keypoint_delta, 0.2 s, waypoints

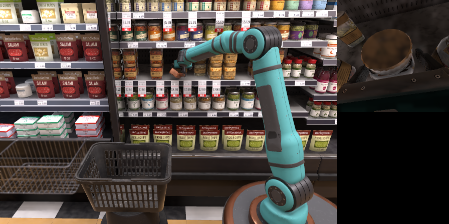R 84 413 1582, -5 50 87, 100 0 6, 110. Camera 1328, 0 43 90, 100 1 0

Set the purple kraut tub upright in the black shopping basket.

R500499500516501501484501499
